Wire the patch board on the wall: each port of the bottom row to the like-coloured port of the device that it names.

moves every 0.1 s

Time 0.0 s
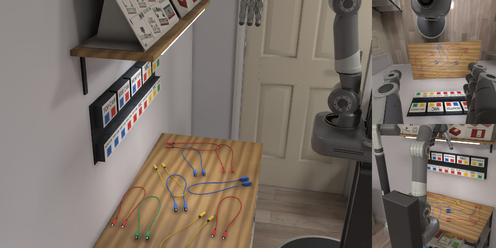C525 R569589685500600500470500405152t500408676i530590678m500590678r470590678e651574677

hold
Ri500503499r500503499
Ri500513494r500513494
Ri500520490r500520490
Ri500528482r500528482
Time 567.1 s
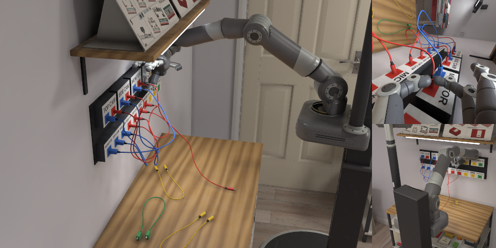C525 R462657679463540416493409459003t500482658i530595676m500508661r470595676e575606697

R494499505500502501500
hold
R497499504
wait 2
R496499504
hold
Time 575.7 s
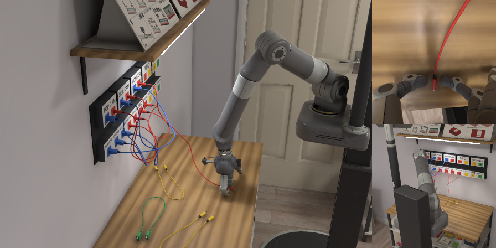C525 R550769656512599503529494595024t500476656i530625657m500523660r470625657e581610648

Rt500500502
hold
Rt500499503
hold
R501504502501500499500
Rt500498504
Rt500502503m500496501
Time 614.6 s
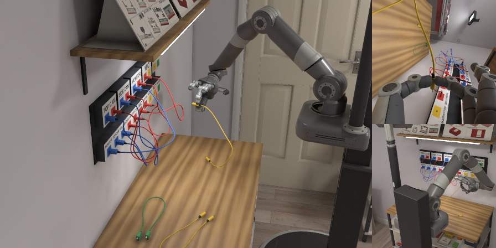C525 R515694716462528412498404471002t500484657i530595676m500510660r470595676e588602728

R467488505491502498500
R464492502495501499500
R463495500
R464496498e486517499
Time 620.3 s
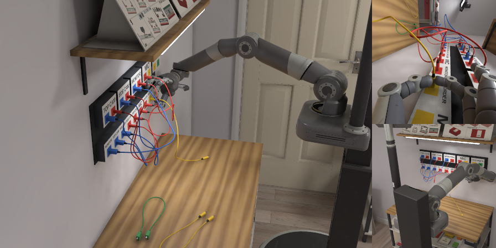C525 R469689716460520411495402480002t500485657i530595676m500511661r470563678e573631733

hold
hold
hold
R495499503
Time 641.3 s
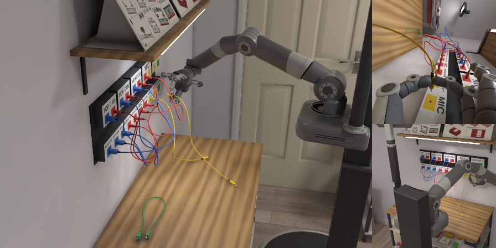C525 R486689729461521410498402479002t500482657i530594676m500508660r470603673e573626729

Rt500518488m500472480r500507495
hold
Rr500506496
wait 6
Rr500503498
Rr500506496
Rr500504498
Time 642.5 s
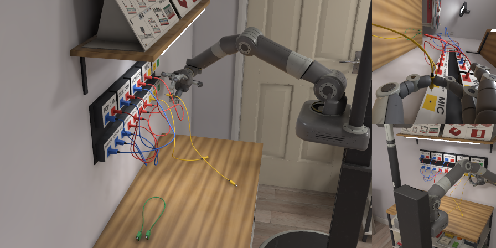C525 R486689729461521410498402479002t500482657i530594676m500508660r470605672e573626729

Rr500503498
Rr500499500
Rr500495503
Rr500494503
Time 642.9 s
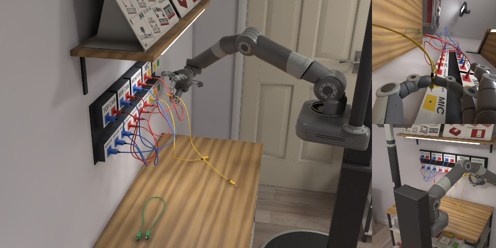C525 R486689729461521410498402479002t500482657i530594676m500508660r470606671e573626729

Rr500493504
hold
hold
Rr500497501
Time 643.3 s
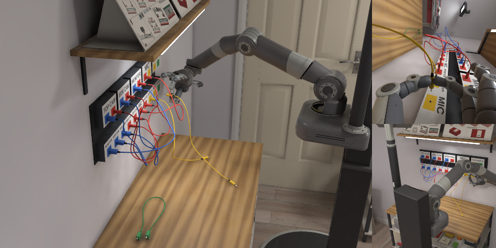C525 R486689729461521410498402479002t500482657i530594676m500508660r470599675e573626729

Rr500497501
Rr500497501
Rr500495501
Rr500495501
Rr500495501
Rr500493502
Rr500493502
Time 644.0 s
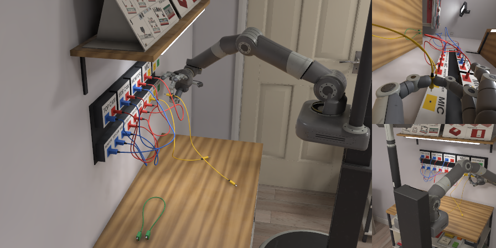C525 R486689729461521410498402479002t500482657i530594676m500508660r470589678e573626729

hold
hold
Rr500495500
Rr500494500
Rr500494500
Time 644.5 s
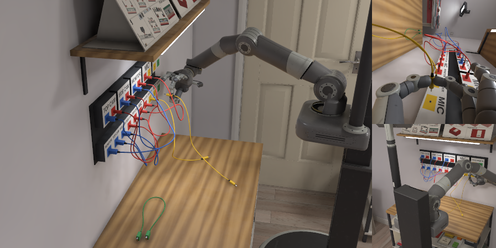C525 R486689729461521410498402479002t500482657i530594676m500508660r470580679e573626729

Rr500493500
Rr500493500
Rr500493500
Rr500493500
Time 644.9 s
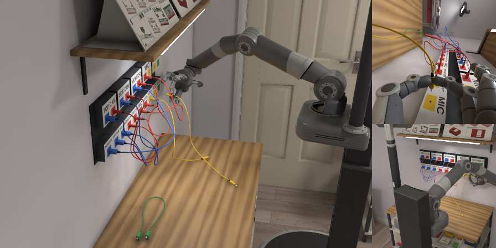C525 R486689729461521410498402479002t500482657i530594676m500508660r470572679e573626729

hold
hold
R498500500
R495500501
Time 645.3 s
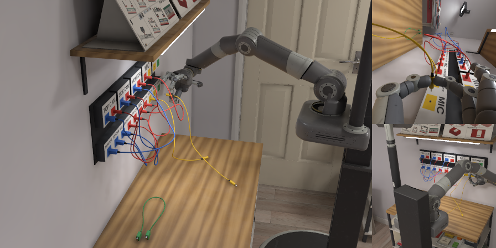C525 R486689729461521410498402478002t500482657i530594676m500508660r470568679e573626729

R489500502
R484500503499501500500
R483500503
R485500503500502500500
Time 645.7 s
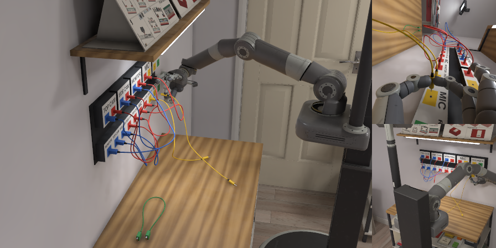C525 R479689730460520410498402479002t500482657i530594676m500508660r470568679e572632731

R488499502
R491499501
R492500502
R493500502
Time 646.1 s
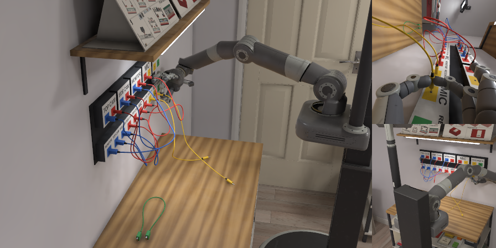C525 R475689731459520411497402479002t500482657i530594676m500508660r470568679e571636732

R494500502
R495499503
R497499505
R498498506
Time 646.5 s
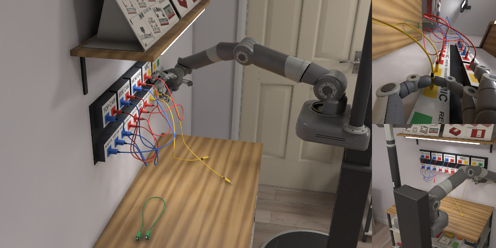C525 R474689732460520411497402479002t500482657i530594676m500508660r470568679e571638734

R499499506
R500498505
hold
R500499504
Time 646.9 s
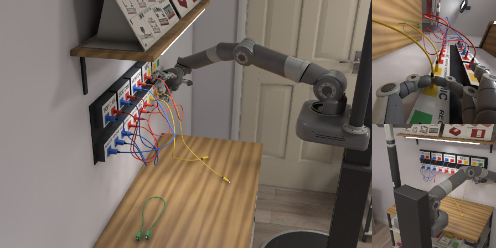C525 R474689733460520411497402479002t500482657i530594676m500508660r470568679e571639735

hold
hold
R499499504
R497499504
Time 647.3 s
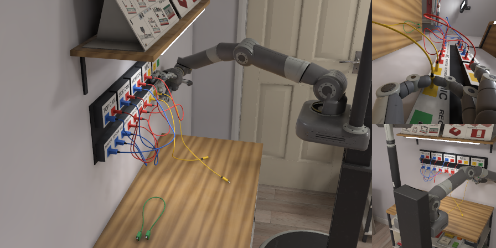C525 R473689733460520411497402479003t500482657i530594676m500508660r470568679e571640735

R495499504500502500500
R494499504
R493499503500502501500
R494499503
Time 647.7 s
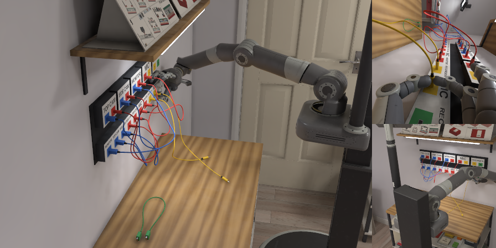C525 R472689733459520411497402479003t500482657i530594676m500508661r470568679e571641735

hold
R496499503
hold
hold
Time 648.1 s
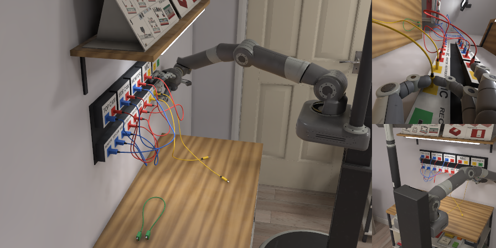C525 R472689733459520411497402479003t500482657i530594676m500508661r470568679e571641735

hold
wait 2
R495499503
R494499503
hold
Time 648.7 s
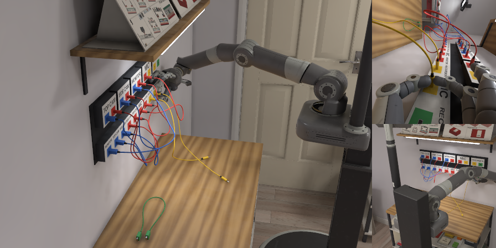C525 R472689733459520411497402479003t500482657i530594676m500508661r470568679e571641735

hold
R498499501
R501499500
R502500499
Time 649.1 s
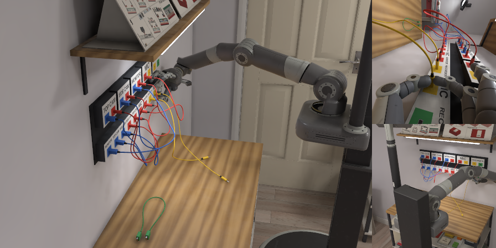C525 R472689733458520411497402479003t500482657i530594676m500508661r470568679e571639734

hold
hold
Rt500514491m500478485r500496499
Rt500505497m500492496r500499500
Rt500499500m500501500r500501500
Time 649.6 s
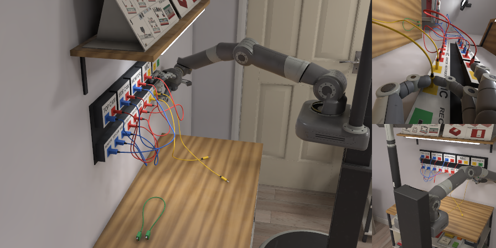C525 R472689733458520411497402479003t500481657i530594676m500508661r470566679e571639734

Rt500498500m500502500
Rt500497500m500503500
Rt500495500m500504500
Rt500489500i500514493m500515499r500527495
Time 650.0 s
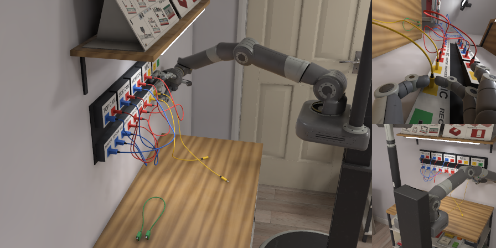C525 R472689733458520412497402479011t500478657i530594676m500512661r470569679e571639734

Rt500491500i500517491r500535492
Rt500497500i500521488m500509499r500538488
Rt500503501i500515490r500528488
Ri500512491r500535479
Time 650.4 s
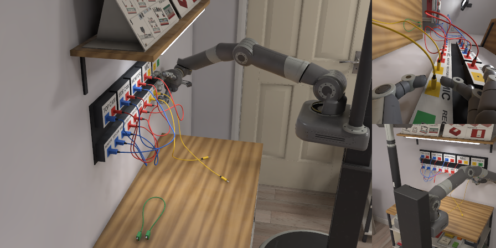C525 R472690733458521411496402479027t500473657i530616664m500523660r470596675e571639734

Ri500509493m500499500r500530481
Ri500507495r500530480
Rr500533476
Rr500535472
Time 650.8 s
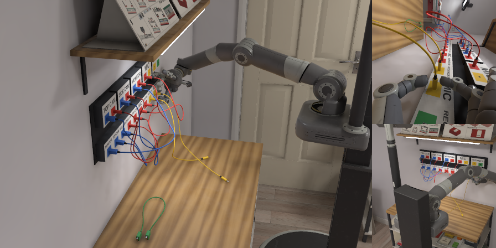C525 R473691733459522412496403478024t500475658i530625657m500523660r470599675e571639734

R501492503r500537469
R503491505r500538469
R507489510r500539467
R512487516r500542461
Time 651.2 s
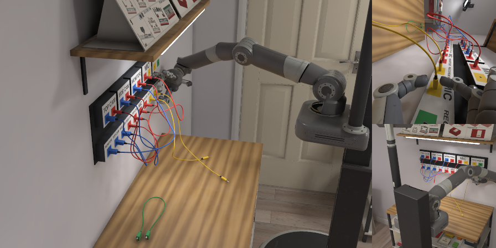C525 R473691733460524412493403476024t500475658i530625657m500522660r470601674e571638734

R519486522r500544458
R528487529r500546455
R541488535r500548452e516485517
R548487531r500548450
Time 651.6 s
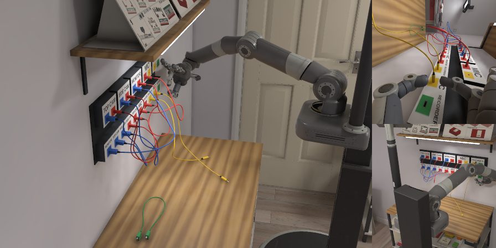C525 R487686745458524412495403476024t500475658i530624657m500522660r470637644e575632737

R549501516r500502498
R547503506r500491510
R555501501r500489512
R561500497
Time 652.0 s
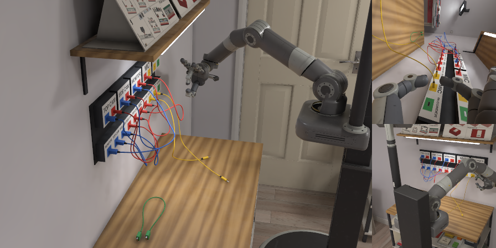C525 R508687747456520412497402479024t500475658i530624657m500522660r470629653e582620739

R559503491502498501500r500494506e511472489
R555506488506497503500e505477483
R544511482512494508500e495483473
R532516477519491513500
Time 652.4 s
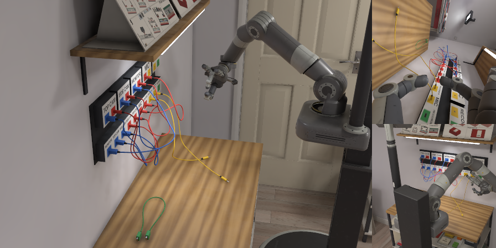C525 R530690741458528414508406466024t500475658i530624657m500522660r470625657e584609731

R520520473523488516500
R512521472525486516500
R510522472526484516500
R508522472526483516500e477512436
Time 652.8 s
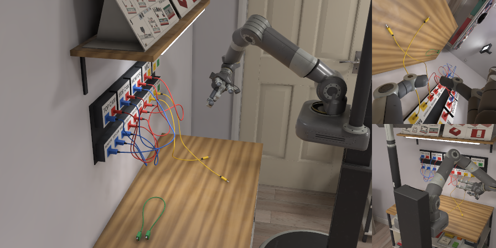C525 R535699731464547419535427442024t500475658i530624657m500522660r470625657e575608708

R508523471525482516500e479518432
R508524469525479516500
R508524469526477516500e491521430
R509525468526474514500e500516432
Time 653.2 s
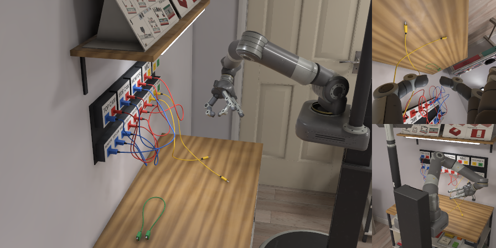C525 R539711716474571434573470438024t500475658i530624657m500522660r470625657e567617678

R509526468525472513500e508512435
R509526468524470511500e512519432
R509526467523469509500e516528427
R509527466522467508500e522531428
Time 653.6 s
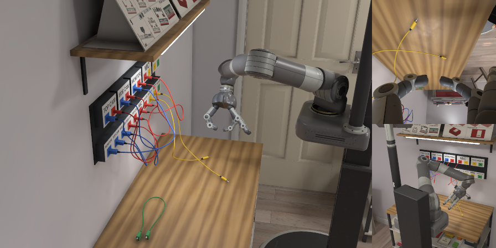C525 R543723703486588454596501474024t500475658i530624657m500522660r470625657e572626648

R509528466522466506500
R509528466521465504500
R509528464519463502500
R508528466517464500500e545552446
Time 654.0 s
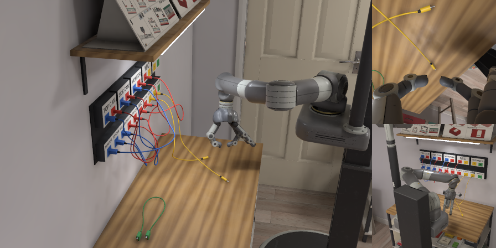C525 R547736688500598479595506530024t500475658i530624657m500522660r470625657e587645618

R507528469515466498500e544553458
R503529475512472497500
R499529482509479496500
R495527490505487497500
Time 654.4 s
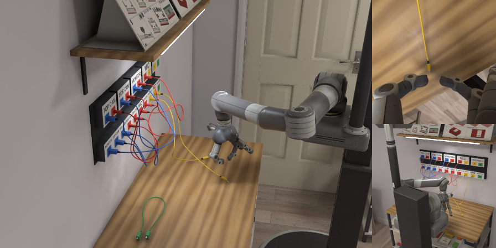C525 R548749678509600498576494564024t500475658i530624657m500522660r470625657e603665605

R493524497502494499500
R493518500500498500500
R495510501
hold
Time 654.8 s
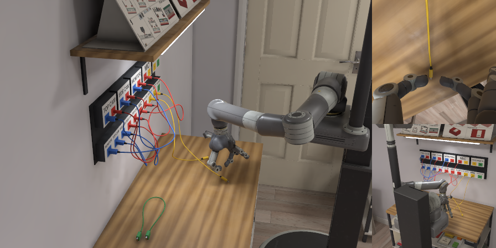C525 R545755678510599499574493567024t500475658i530624657m500522660r470625657e603670605

R500501500
hold
hold
R500502500501500501500
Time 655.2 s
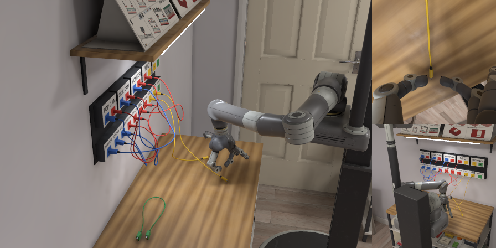C525 R545755678510600499574493567024t500475658i530624657m500522660r470625657e603671605

R500505499502499502500
R501511497503499503500e515518494
R501517495505498504500e520522493
R500520496504498503500e516519495
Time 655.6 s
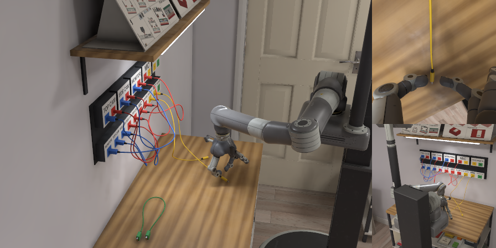C525 R545761677505600505573493568024t500475658i530624657m500522660r470625657e608677603

R500519497502499502500
R500517499501500501500
R500513500
R500508500
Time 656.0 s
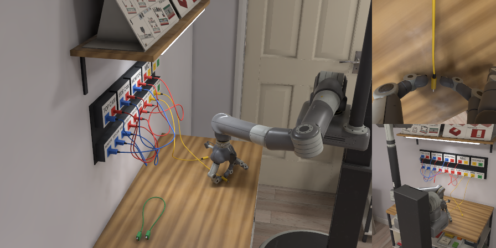C525 R545768677504600507573493568024t500475658i530624657m500522660r470625657e611682603

R501505500
hold
hold
Rt500499501
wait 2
Rt500504501m500495500
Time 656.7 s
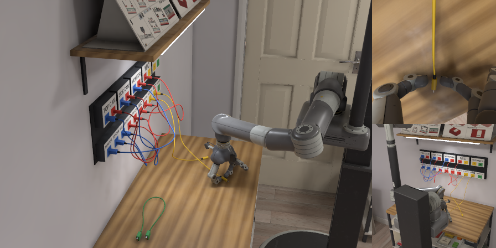C525 R545768676503600506573493568023t500476657i530624657m500522660r470625657e611682603

R502502501
hold
Rt500503501m500495500
Rt500503501m500495500
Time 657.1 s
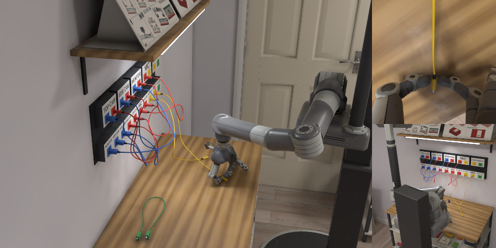C525 R545768676503600506573493568014t500480657i530624657m500517660r470625657e611682603

Rm500495500
Rt500503500m500495500
Rt500503500m500499500
R501501501t500505497i500498501m500490494r500497503
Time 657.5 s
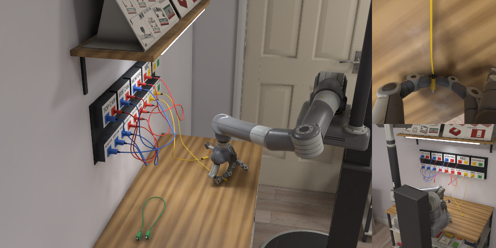C525 R545768676503600506573493568008t500482657i530624657m500513661r470625657e611682603

R501500500t500512493i500495504m500479486r500493506
R501496500t500517489i500493506m500471478r500493506
R501491500i500492506m500473480r500492506
R500484500t500518490i500492506m500472480r500492506
